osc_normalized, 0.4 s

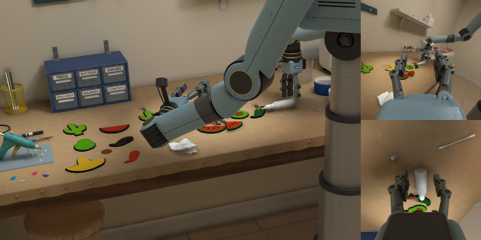R 323 -479 37, -1 1 -100, -74 68 2, 60. L 433 20 238, 1 -98 22, -98 4 18, 65. Camera -350 1433 815, 47 -79 -39, -87 -49 -6

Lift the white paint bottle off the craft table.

[0.000, -0.001, -0.133, -0.006, -0.001, -0.015, -0.15, 0.000, 0.000, 0.000, 0.000, 0.000, 0.000, -0.25]
